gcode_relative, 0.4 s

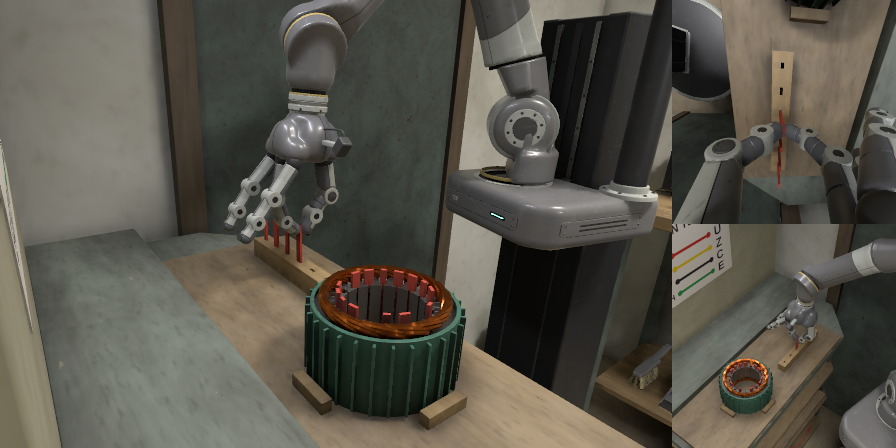R 509 20 123, 8 2 -100, 96 25 8, 0, tips 0 -13 176, 30 108 170, 0 9 178, -30 107 170. Camera 713 689 363, -35 -88 -33, -93 36 3

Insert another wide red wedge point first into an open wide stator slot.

G91 G1 X0.3 Y8.2 Z55.8 A-0.1 B0.3 C1.3 S0.0
M100 (index) 0.0 -4.9 2.9
M100 (ring) 0.0 -3.8 2.3
